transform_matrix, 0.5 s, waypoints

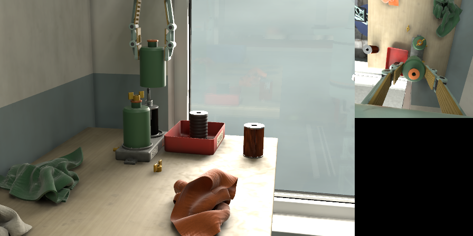R 419 756 289, 0 1 -100, 1 100 1, 76. Base. Camera -934 375 436, 95 22 -24, 22 -98 0
matrix: -1.000 0.008 -0.001 0.419 0.008 1.000 0.010 0.756 0.001 0.010 -1.000 0.289; gripper: 0.076
base: 0.000 0.000 0.000

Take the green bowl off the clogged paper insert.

matrix: -1.000 0.007 -0.005 0.350 0.007 1.000 0.000 0.688 0.005 0.000 -1.000 0.235; gripper: 0.067
